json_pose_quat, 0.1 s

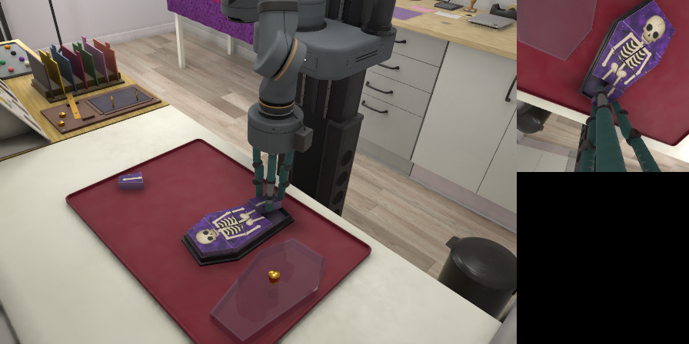R 405 269 49, 0 0 -100, 95 -30 0, 36. Camera 874 706 585, -56 -57 -60, -73 68 4
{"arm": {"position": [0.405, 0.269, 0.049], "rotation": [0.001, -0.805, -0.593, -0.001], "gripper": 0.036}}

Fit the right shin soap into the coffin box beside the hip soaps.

{"arm": {"position": [0.405, 0.269, 0.043], "gripper": 0.027}}
